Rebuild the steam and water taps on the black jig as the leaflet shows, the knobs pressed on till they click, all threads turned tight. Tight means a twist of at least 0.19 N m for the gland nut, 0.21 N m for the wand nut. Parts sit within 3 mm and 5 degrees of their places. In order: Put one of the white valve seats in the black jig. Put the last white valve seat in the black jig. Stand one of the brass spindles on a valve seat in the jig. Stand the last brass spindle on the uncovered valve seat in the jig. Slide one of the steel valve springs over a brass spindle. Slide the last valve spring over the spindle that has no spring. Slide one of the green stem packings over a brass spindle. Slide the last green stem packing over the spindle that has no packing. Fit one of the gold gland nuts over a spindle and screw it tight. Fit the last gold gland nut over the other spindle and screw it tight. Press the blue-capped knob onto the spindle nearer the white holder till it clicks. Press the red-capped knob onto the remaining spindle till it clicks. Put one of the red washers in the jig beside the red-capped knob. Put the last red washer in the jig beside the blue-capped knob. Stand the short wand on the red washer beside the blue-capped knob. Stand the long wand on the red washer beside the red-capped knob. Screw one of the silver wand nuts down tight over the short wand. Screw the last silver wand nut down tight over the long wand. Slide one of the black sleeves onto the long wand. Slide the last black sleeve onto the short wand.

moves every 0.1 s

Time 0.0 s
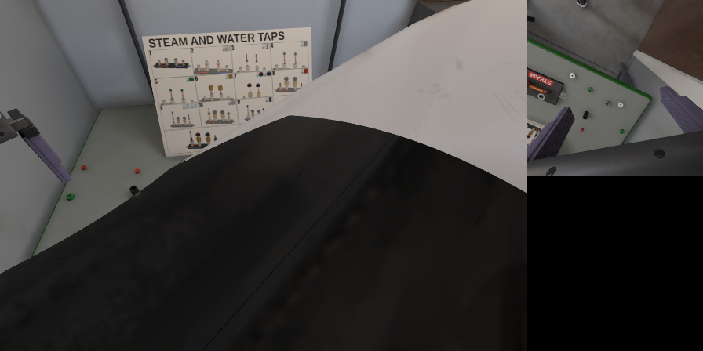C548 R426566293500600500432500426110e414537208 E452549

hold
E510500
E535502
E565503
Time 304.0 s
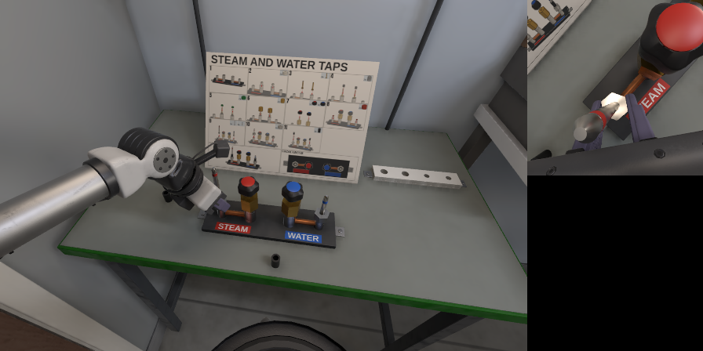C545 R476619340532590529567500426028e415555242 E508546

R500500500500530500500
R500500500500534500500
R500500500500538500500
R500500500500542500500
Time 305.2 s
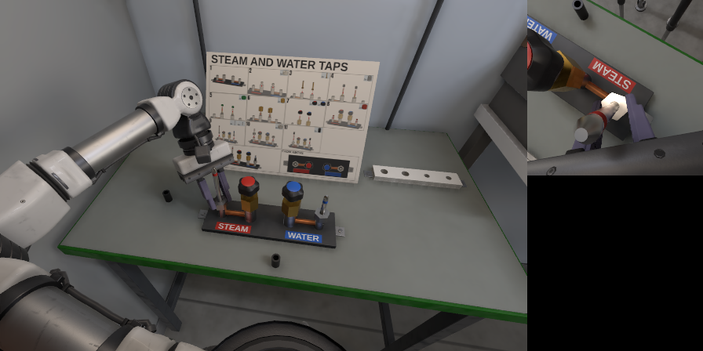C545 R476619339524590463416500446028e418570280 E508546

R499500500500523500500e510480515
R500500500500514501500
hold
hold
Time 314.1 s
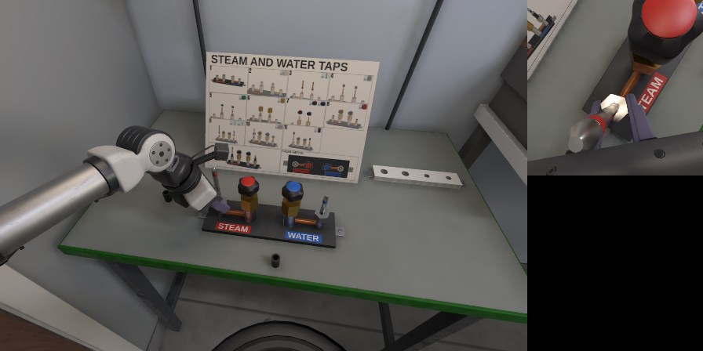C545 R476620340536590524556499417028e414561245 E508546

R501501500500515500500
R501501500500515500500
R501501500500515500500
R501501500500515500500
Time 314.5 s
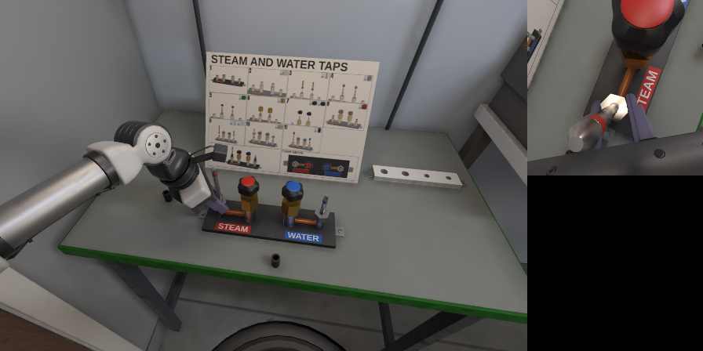C545 R476620340540590517540499408028e413564248 E508546

R501501500500514500500
R501501500500514500500
R501501500500514500500
R501501500500514500500
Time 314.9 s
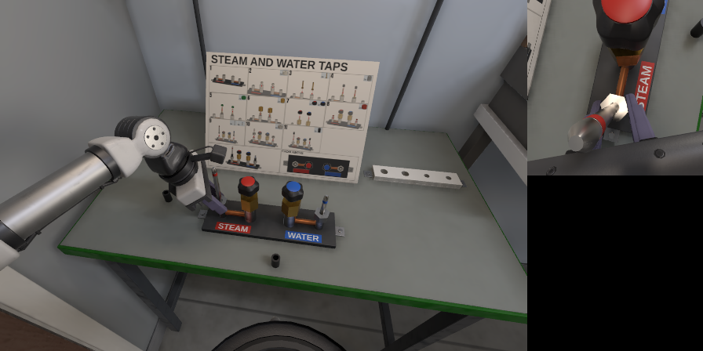C545 R476620340542590510524499403028e412567251 E508546

R501501500500513500500
R501501500500513500500
R501501500500513500500
R501501500500513500500
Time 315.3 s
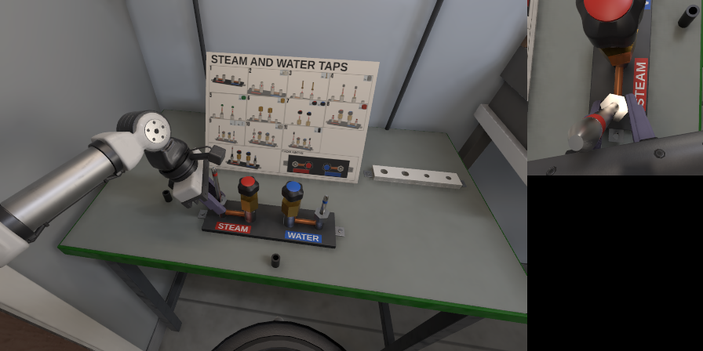C545 R476620340543590504510499400028e412569255 E508546

R501501500500512500500
R501501500500512500500
R501501500500512500500
R501501500500512500500
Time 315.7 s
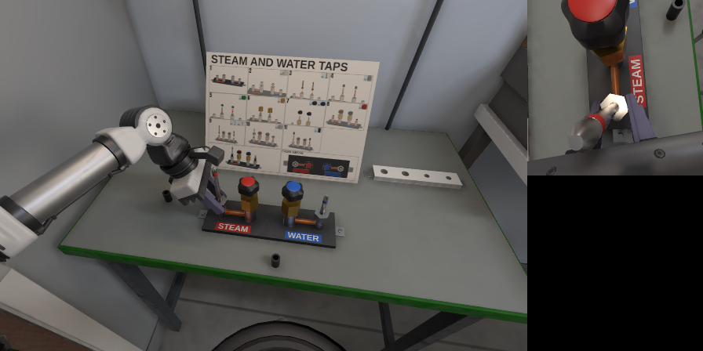C545 R476620339544590498496499400028e412571258 E508546

R501501500500511500500
R501501500500511500500
R501501500500511500500
R501501500500510500500
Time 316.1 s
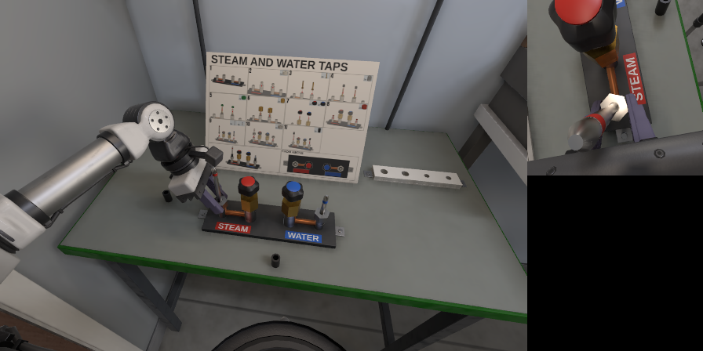C545 R476620339543590493485499401029e413572261 E508546

R501501500500507500500
R501501500500505500500
hold
hold
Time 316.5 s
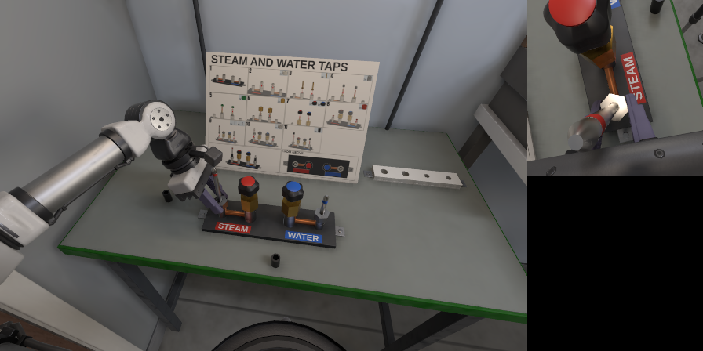C545 R476620339543590491481499402029e413572262 E508546

R501501500500497500500
R501501500500493500510
R501501500500493500500
hold
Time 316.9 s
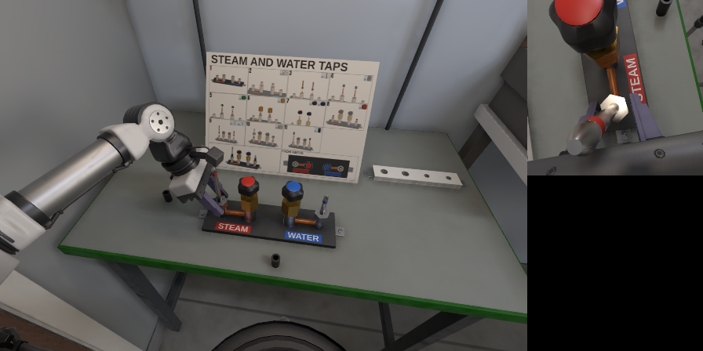C545 R476620339543590494488499401039e413572261 E508546

hold
R500498500
R500488500
R500476500
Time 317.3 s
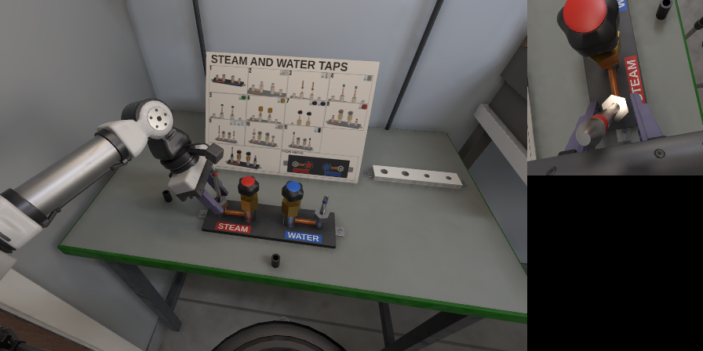C545 R477617339543590494488500401039e413571260 E508546

R500462500
R500453500
R500448500
R499449501500501500493e507472503
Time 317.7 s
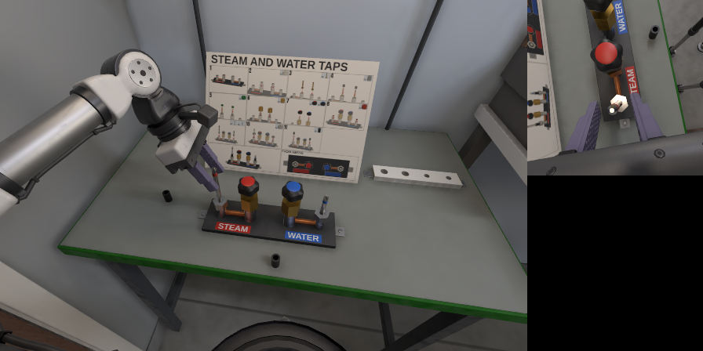C545 R476597339543590494488500401039e414563261 E508546

R491459504500501501500e507476504
R481473507500503504500e505485505
R472496510502507509500e504492508
R466516512503511514500
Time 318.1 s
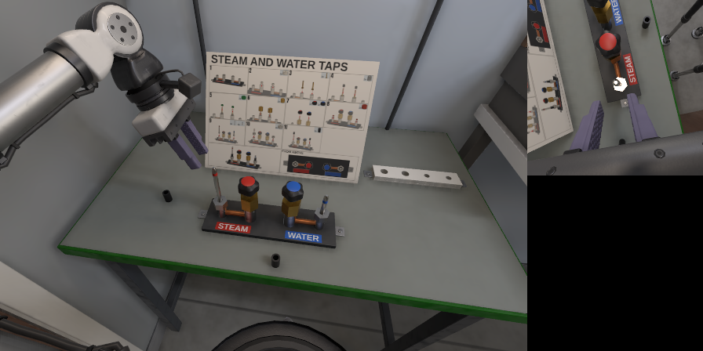C545 R467589343534594493481500402032e417555263 E508546

R461528513504512516500
R458533515504512516500
R458536515505512516500
R461536515505512515500
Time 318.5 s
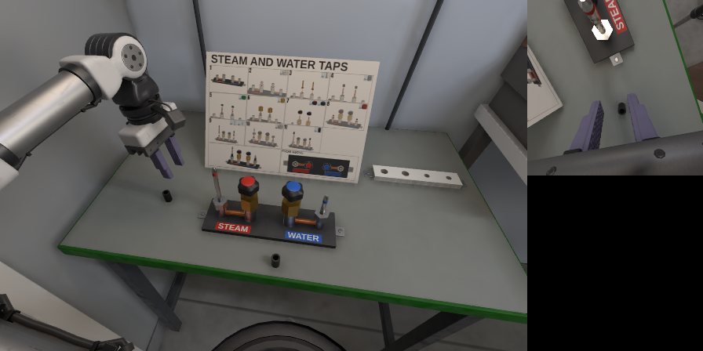C545 R450603349511599496463500407032e416557266 E508546

R466535513505510512500
R472535511504507509500
R482531507502504506500
R492524503
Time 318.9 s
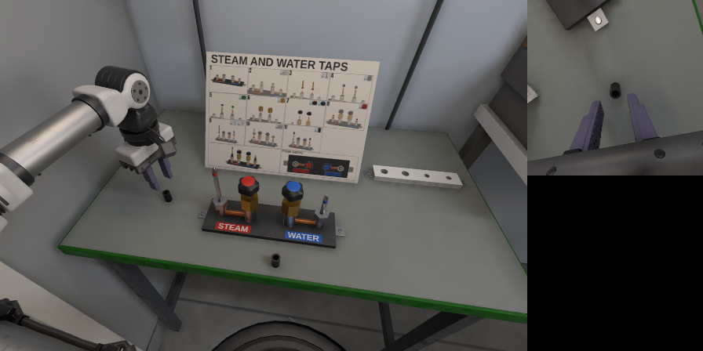C545 R440617353500600499455499411032e415563266 E508546

R498513501
hold
R500500500
R500500500
R500501500
R500509500
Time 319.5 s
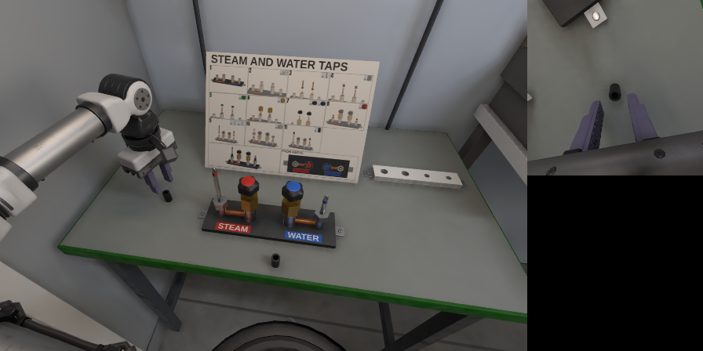C545 R440619353500600499455499411032e415564266 E508546

R500517500
R500519500
R500517500
R500510500
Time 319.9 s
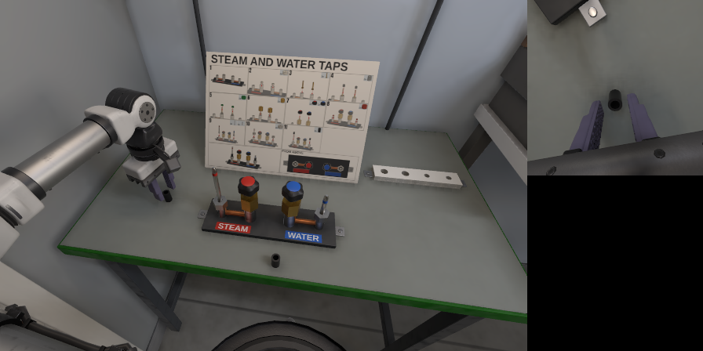C545 R440626353500600499455499411032e414568266 E508546

hold
hold
R500500500501500500478
hold
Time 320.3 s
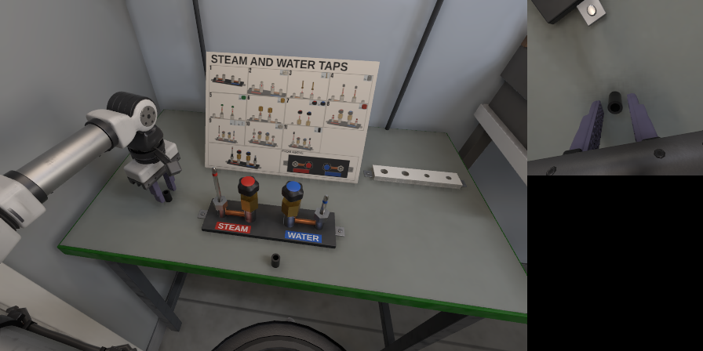C545 R440627353500600500455500411032e414568266 E508546

hold
hold
hold
hold
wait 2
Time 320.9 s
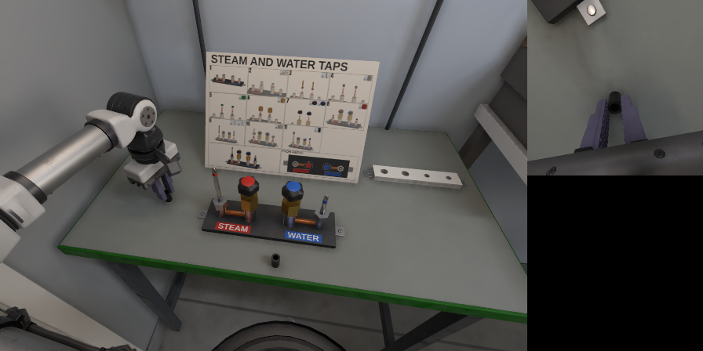C545 R440627353500600500455500411017e414568266 E508546

R501489500
R504476499
R512465496
R520460492
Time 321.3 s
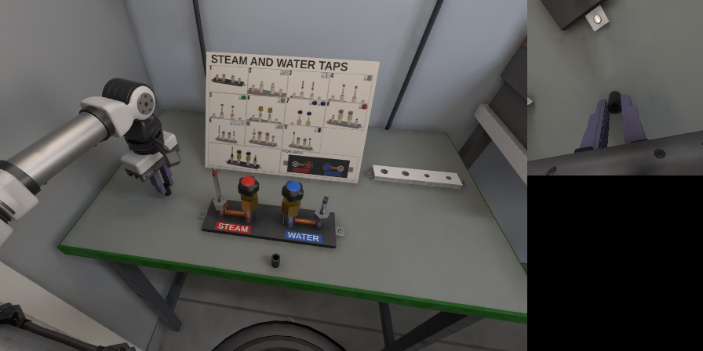C545 R442619352500600500455500411017e415564266 E508546

R526458490499499499500
R530458489
R532459488500499500500
R533461487500498500500
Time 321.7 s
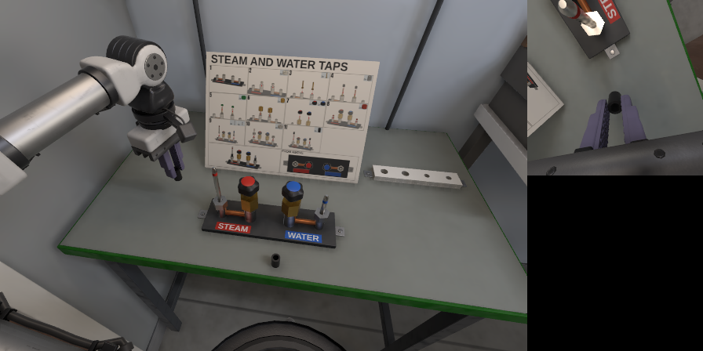C545 R454601348500600500456500410017e418554265 E508546

R533461487
R534462488
R534465488500499500500e507489510
R533472488e506494512
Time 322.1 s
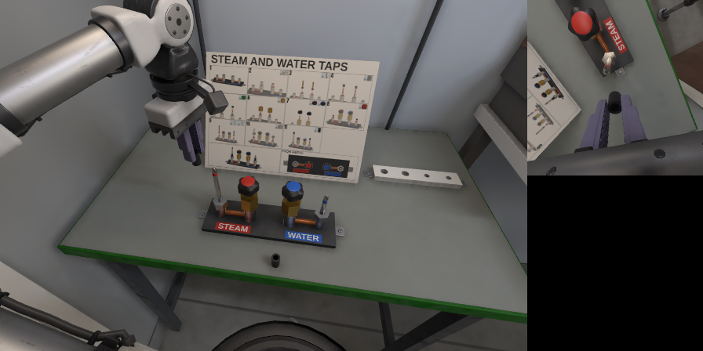C545 R469584342499600500458500409017e421546268 E508546

R523491491499499499500
R512507495
R505510498
hold
